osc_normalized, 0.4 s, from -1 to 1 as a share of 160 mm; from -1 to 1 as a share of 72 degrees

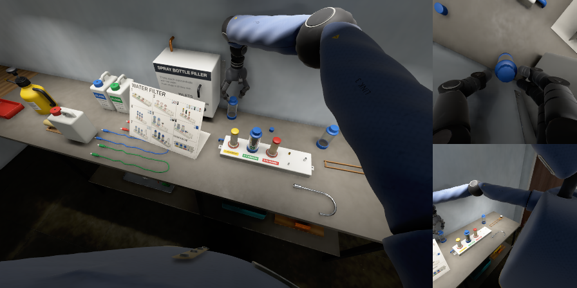R 962 161 161, 0 0 -100, -41 91 0, 51, tips 0 -38 177, 15 36 178, -15 36 178. Base. Camera 131 20 824, 58 17 -80, 28 -96 0

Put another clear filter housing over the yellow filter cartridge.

[0.004, -0.001, -0.084, 0.000, 0.000, 0.000, 0.32, 0.000, 0.000, 0.000, 0.000, 0.000, 0.000, 0.000, 0.000, 0.000, 0.000, 0.000, 0.000]
